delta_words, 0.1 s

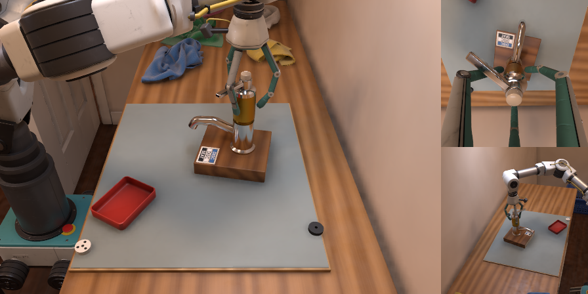R 52 476 739, 0 100 0, 51 0 86, 55, tips 0 -35 199, 29 17 199, -30 17 200. Base. Camera 654, 0 63 77, 100 1 0

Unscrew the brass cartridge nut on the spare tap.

R right 0 cw 1 close 1t500500500i500500500m500500500 B500500500
